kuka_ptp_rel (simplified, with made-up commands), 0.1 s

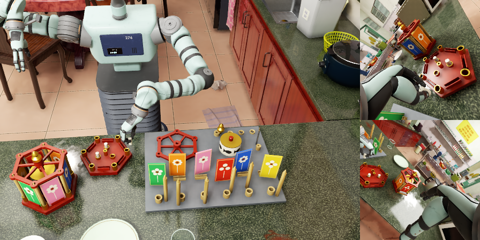R joints 146 117 -93 129 -113 105 -170, 387 -340 354, 0 0 -100, 100 0 0, 81, tips 13 -10 103, 18 89 104, 3 90 105. L joints 74 40 -48 93 87 -81 37, 579 33 107, -1 0 -100, -67 74 1, 7, tips 13 -31 104, 19 -50 104, 3 -50 101. Torso joints 175. Base. Camera 1485 156 1036, -73 6 -68, 8 100 0

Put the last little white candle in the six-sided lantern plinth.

L: PTP_REL {A1 1.11, A2 -3.59, A3 -1.05, A4 -3.43, A5 -1.92, A6 0.86, A7 0.11}
L: GRIP(0.0)
